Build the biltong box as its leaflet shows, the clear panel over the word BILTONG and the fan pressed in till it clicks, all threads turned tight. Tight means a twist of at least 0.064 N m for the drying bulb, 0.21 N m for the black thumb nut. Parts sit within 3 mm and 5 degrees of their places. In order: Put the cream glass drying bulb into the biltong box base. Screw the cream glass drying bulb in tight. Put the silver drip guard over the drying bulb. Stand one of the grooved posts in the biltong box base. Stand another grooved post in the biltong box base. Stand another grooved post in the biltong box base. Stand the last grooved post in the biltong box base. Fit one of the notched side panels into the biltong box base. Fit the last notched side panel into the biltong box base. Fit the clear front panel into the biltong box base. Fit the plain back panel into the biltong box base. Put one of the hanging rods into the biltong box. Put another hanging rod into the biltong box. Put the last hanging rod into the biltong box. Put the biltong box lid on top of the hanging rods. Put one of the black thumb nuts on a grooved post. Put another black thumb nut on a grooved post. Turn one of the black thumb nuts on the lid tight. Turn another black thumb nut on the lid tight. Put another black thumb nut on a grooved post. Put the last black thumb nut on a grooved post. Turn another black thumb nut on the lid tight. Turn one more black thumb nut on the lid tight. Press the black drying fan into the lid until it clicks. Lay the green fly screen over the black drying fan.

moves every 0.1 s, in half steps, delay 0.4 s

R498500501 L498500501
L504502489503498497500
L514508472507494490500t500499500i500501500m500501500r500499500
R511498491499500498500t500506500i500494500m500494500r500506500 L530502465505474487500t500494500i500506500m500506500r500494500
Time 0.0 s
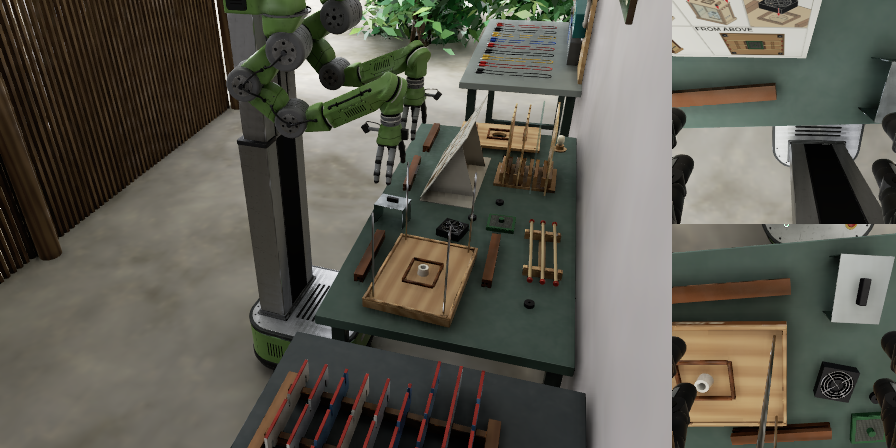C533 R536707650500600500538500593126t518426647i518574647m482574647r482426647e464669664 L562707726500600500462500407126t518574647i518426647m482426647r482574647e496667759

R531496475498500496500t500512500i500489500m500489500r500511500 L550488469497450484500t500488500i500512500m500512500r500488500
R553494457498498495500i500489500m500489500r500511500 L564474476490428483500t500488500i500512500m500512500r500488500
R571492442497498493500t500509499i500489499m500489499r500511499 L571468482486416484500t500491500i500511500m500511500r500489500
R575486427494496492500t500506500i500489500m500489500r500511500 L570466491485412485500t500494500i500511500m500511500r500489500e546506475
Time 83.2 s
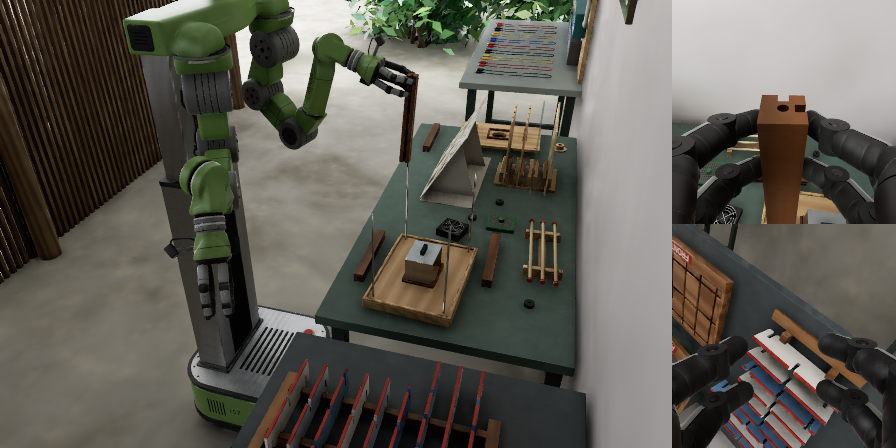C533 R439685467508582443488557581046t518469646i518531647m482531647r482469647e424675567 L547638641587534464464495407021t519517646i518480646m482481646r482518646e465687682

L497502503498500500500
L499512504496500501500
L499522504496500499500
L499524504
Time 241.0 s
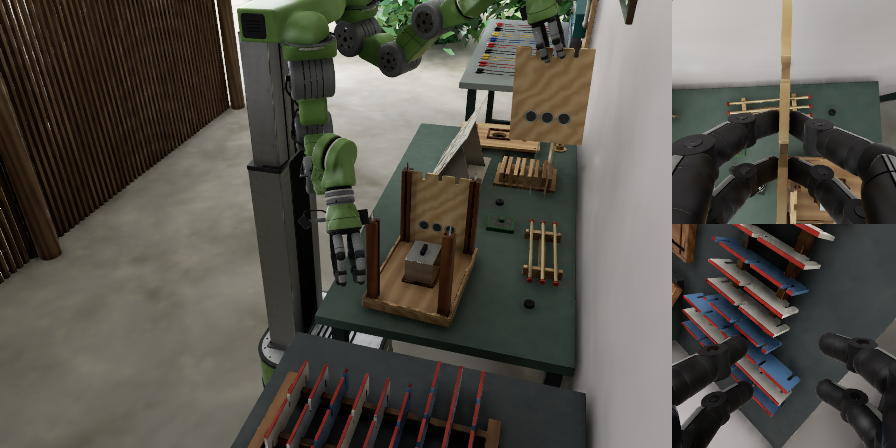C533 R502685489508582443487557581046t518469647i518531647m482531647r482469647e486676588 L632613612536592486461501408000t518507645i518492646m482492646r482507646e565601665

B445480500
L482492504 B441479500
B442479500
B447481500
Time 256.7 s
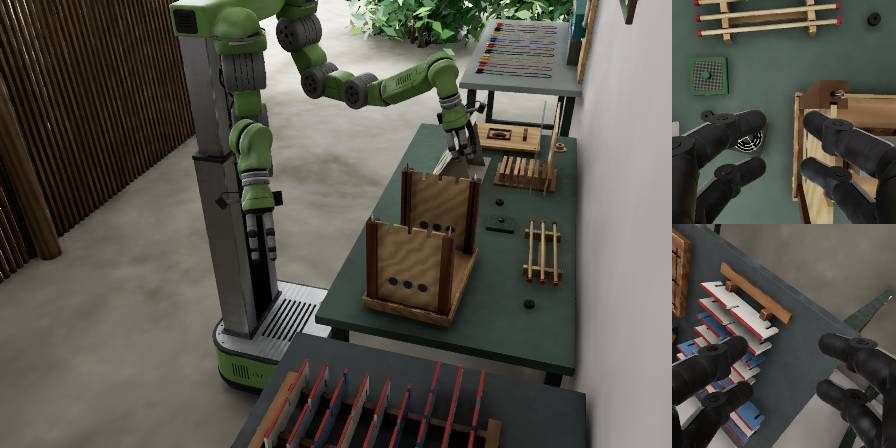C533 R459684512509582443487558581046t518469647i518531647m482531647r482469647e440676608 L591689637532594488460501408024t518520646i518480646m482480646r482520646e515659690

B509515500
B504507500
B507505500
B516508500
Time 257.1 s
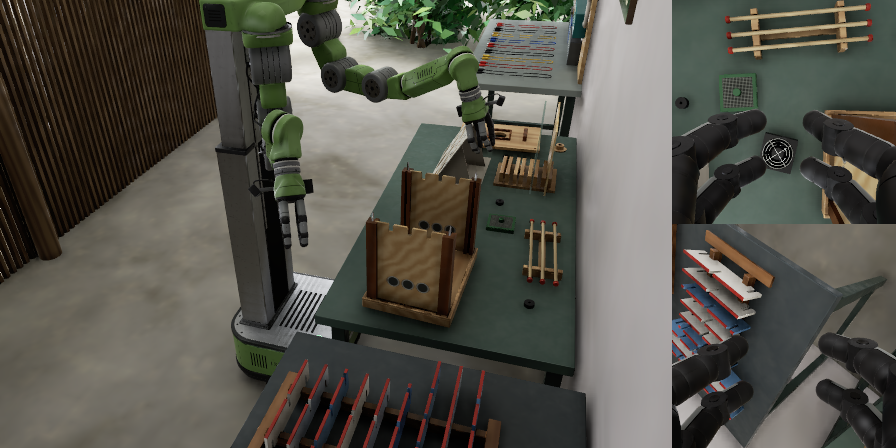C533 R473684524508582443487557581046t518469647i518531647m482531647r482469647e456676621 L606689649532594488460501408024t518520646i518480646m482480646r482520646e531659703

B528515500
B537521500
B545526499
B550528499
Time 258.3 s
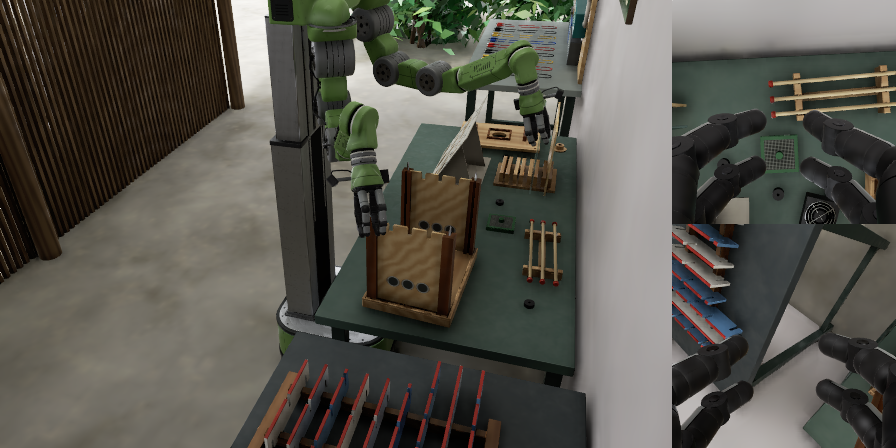C533 R518685533508582444487557581046t518469647i518531647m482531647r482469647e499676631 L651689657532594488460502408024t518520646i518480646m482480646r482520646e575659713

hold
hold
hold
hold
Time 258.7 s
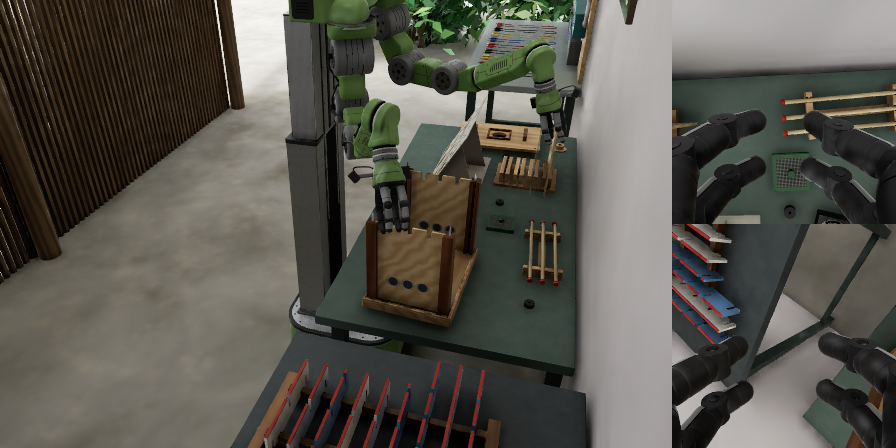C533 R528684535508582443487557581046t518469647i518531647m482531647r482469647e511676634 L661689659531594488460501408024t518520646i518480646m482480646r482520646e587659715

hold
hold
hold
hold
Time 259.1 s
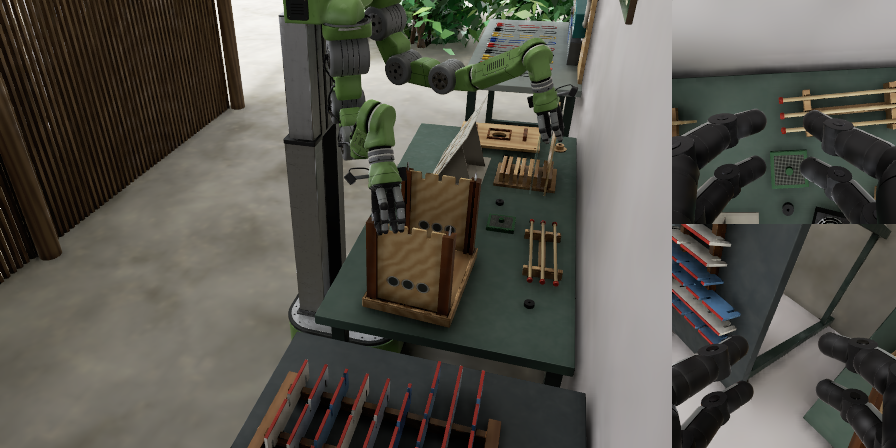C533 R526685534509582443487557581046t518469647i518531647m482531647r482469647e511676634 L659688658532594488460502408024t518520646i518480646m482480646r482520646e587659715

hold
L502500526497488505500t500498500i500502500m500502500r500498500
L509502553495474512500t500495498i500507498m500507498r500493498
L514504583490460519500t500498500i500501500m500501500r500499500
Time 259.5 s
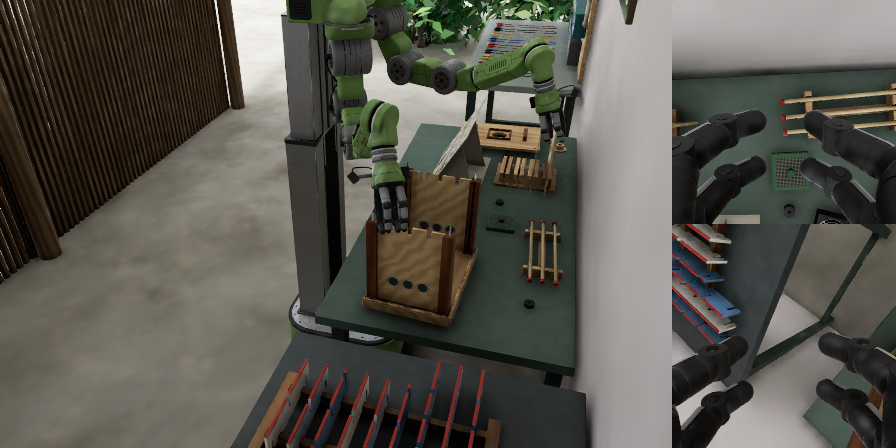C533 R527685535508582443487557581046t518469647i518531647m482531647r482469647e512676634 L660689659532594488460502408024t518520646i518480646m482480646r482520646e587659715

L516502601489450523500t500495498i500507498m500507498r500493498
L520500610490444525500t500489496i500516494m500515494r500484494
L523500612490444527500t500502501i500498501m500499501r500502501
L525500611488444528500
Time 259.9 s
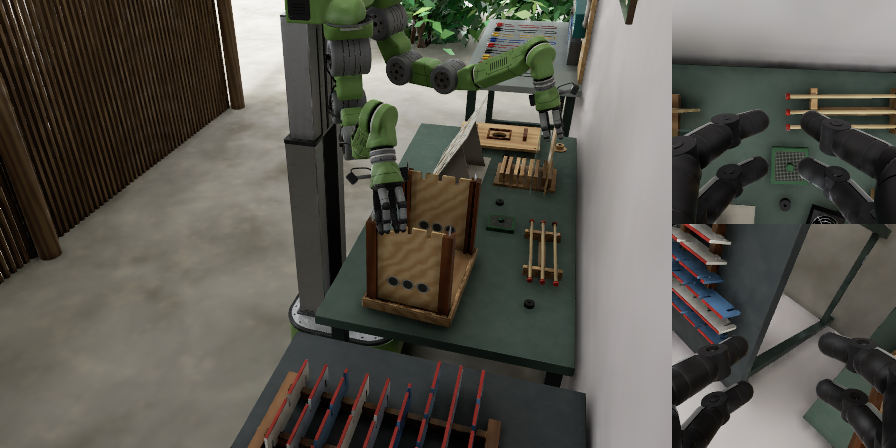C533 R527685534508582443487557581046t518469647i518531647m482531647r482469647e512676634 L661689665528595489471498404018t518517646i518484645m482483645r482517645e588659717

L527502611490444527500t500508503m500490504
L529502610490446525500
L527504613490446525500
Re502502500 L527508613490446525500e532480558
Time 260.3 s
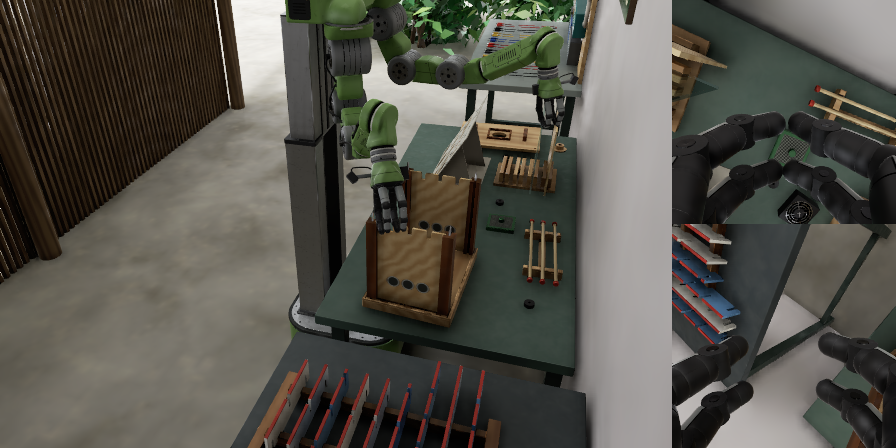C533 R527685535508582443487557581046t518469647i518531647m482531647r482469647e512676634 L665690687515598489511488401006t518513645i518490644m482490644r482510644e593659727

L527510613490444525500e535480560
L525516611490444525500e533486562
L524520609489444523500
L521526606491448521500
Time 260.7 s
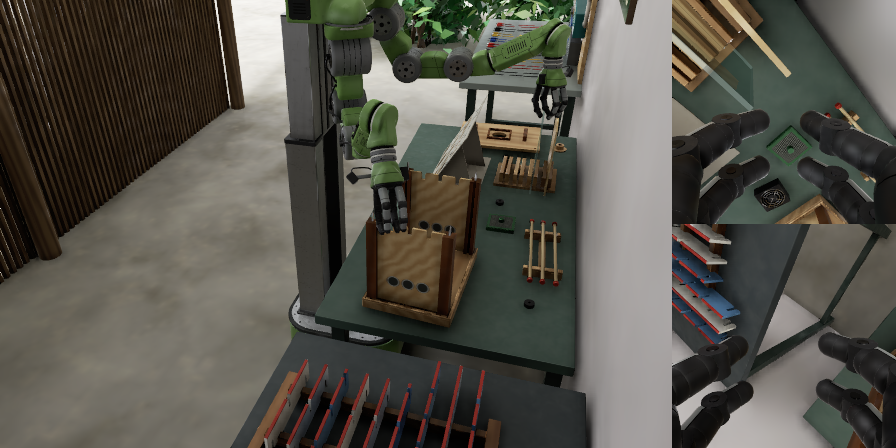C533 R527685534508582443487557581046t518469647i518531647m482531647r482469647e511676634 L670691707503599486545486412020t518518646i518482646m482482646r482518646e600657739

L518530601491450521500
L513526579492460516500
L508518558495470512500
L501510531497484505500
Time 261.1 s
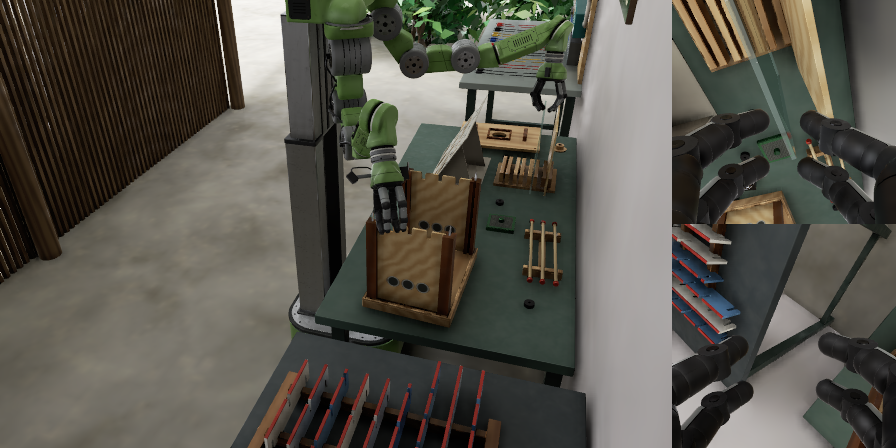C533 R527685535508582443487557581046t518469647i518531647m482531647r482469647e511676633 L676694731492597476581492442020t518518646i518482646m482482646r482518646e606654752

hold
hold
hold
L501512498500500502500
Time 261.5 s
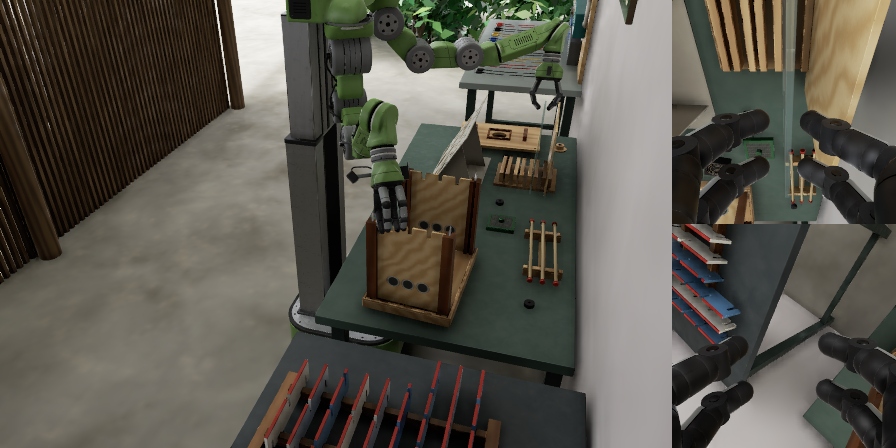C533 R527684535508582443487557581046t518469647i518531647m482531647r482469647e511676633 L679700746488594468594500465020t518518646i518482646m482482646r482518646e610655762

L505528497
L505538497500500502500
L503540497
L500536498
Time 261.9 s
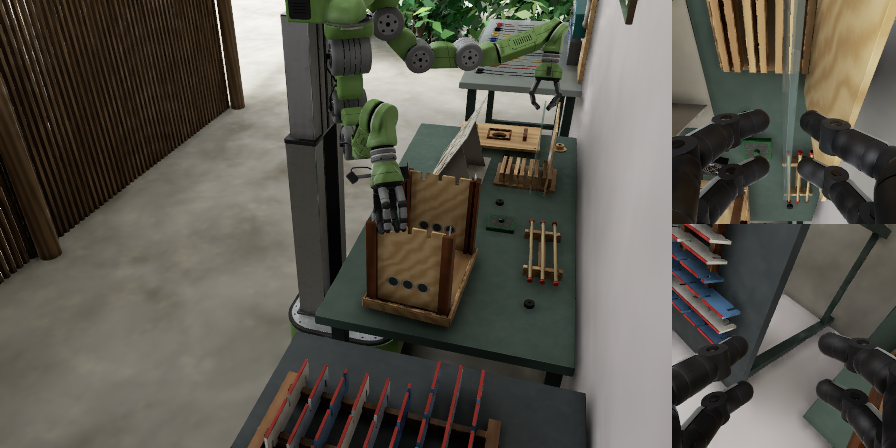C533 R527685535508582443487557581046t518469647i518531647m482531647r482469647e511676633 L679700746489594468594500466020t518518646i518482646m482482646r482518646e610655763

L498528500500500500500
L496516501
hold
hold
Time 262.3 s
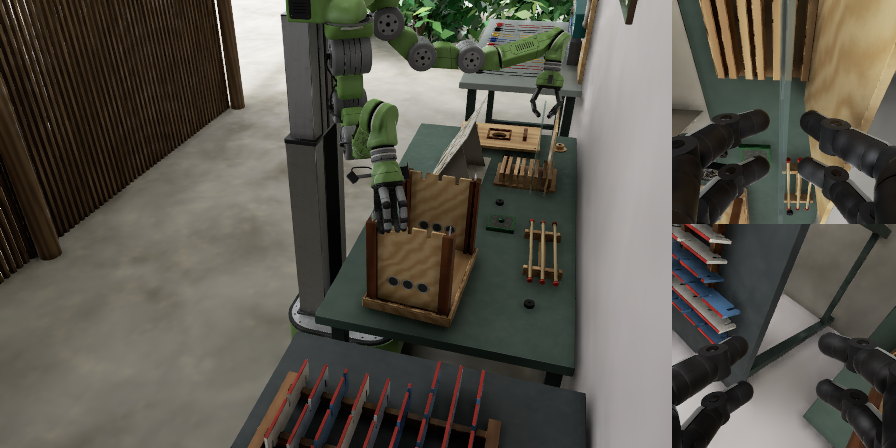C533 R527685535508582443487557581046t518469647i518531647m482531647r482469647e512676633 L680708745487594468594502466020t518518646i518482646m482482646r482518646e612657762

hold
Lt500495500i500504500m500504500r500496500
hold
Li500504500m500504500r500496500
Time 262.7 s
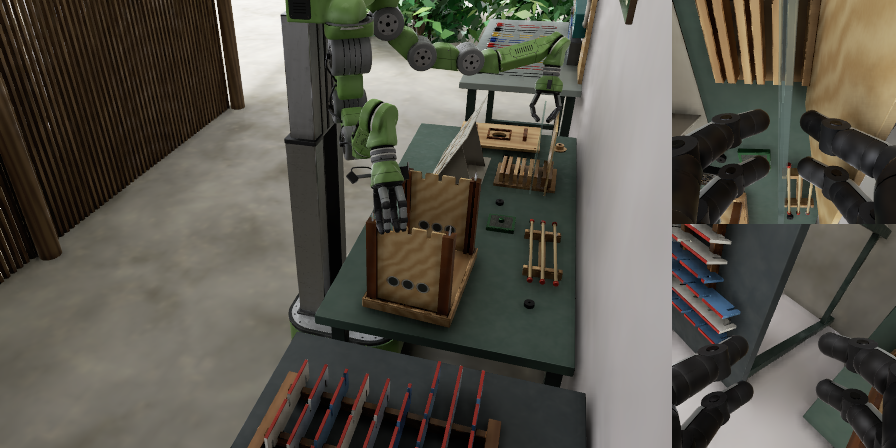C533 R527685535508582443487557581046t518469647i518531647m482531647r482469647e511676633 L680711745487594468594502466020t518518646i518482646m482482646r482518646e612659762

Lt500495500i500505500m500504500r500495500
Lm500504500
Lt500495500i500505500m500504500r500495500
Lt500495500i500505500m500504500r500495500
Lt500495500i500505500m500505500r500495500
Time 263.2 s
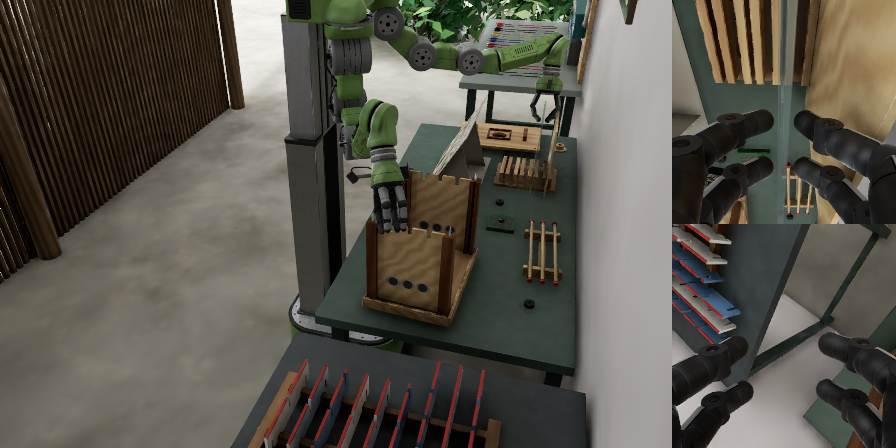C533 R527685535508582443487557581046t518469647i518531647m482531647r482469647e512676633 L680711745487594468594502466012t518513646i518486646m482486646r482515646e612659762

Lt500501500i500499500m500499500r500495500
Lt500493497i500510496m500510496r500491496
Lt500481489i500528484m500527485r500475485
Lt500471481i500541470m500540471r500462471
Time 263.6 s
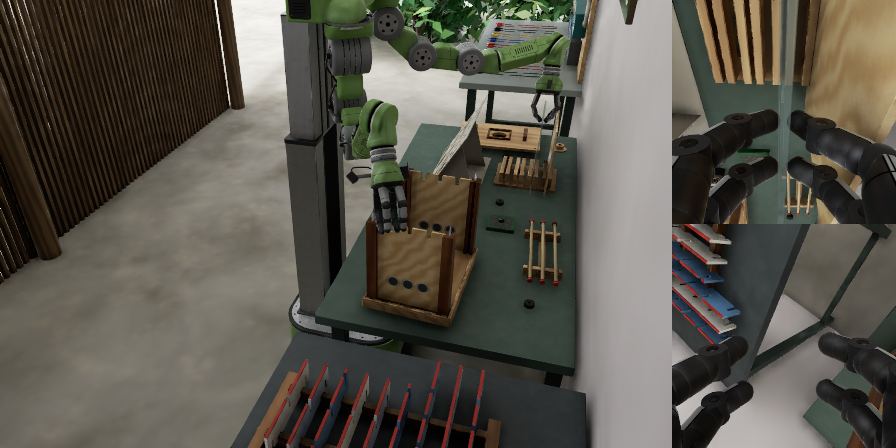C533 R527685535508582443487557581046t518469647i518531647m482531647r482469647e512676633 L680711745487594468594502466004t518509647i518489647m482489647r482510647e611659762

L498490500t500469479i500544467m500543468r500459468
L498474500i500543467m500542468
L499458502
L499450502m500541469r500461469
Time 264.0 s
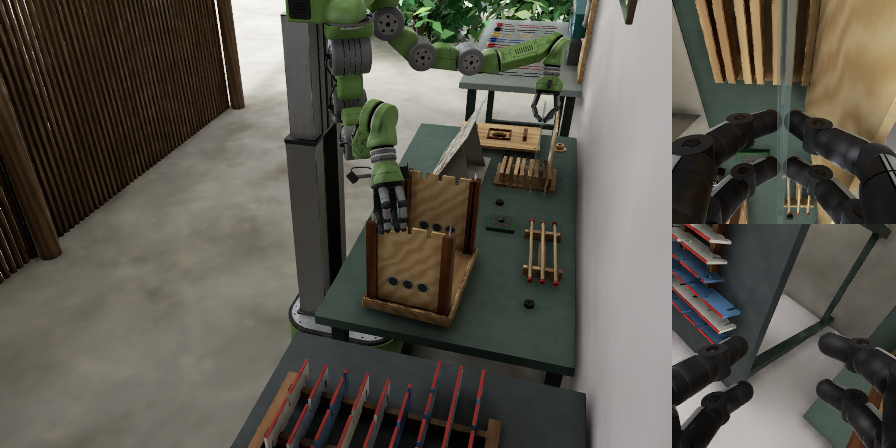C533 R527685535508582443487557581046t518469647i518531647m482531647r482469647e512676633 L680711745487594468594502466000t518507646i518491647m482491646r482507646e612659762

L497444503
L496442501
L498446500
L498454500
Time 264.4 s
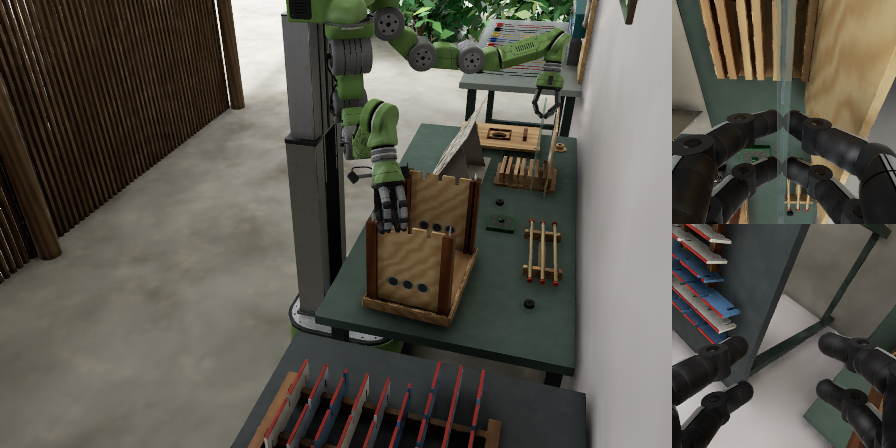C533 R527685535508582443487557581046t518469647i518531647m482531647r482469647e511676633 L681707746487594468594502466000t519506646i518491646m482491646r482507646e612658762

L498466500
hold
L496492501
hold
